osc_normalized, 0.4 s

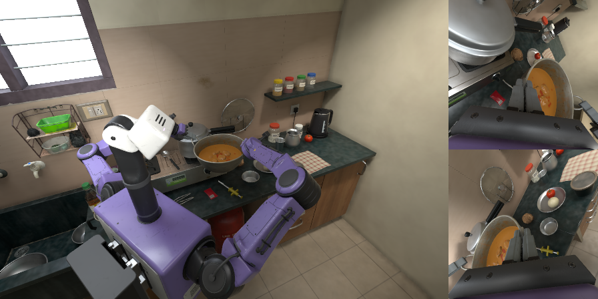R 651 38 379, 68 50 -53, 21 -83 -51, 7. L 572 361 375, 72 -22 -66, 22 -83 52, 7. Base. Camera -127 -437 974, 64 53 -55, 61 -79 -5

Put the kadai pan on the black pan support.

[0.000, -0.004, 0.004, 0.000, 0.000, 0.000, 1.00, 0.000, 0.000, 0.000, 0.000, 0.000, 0.000, 1.00, -0.170, -0.004, 0.080]
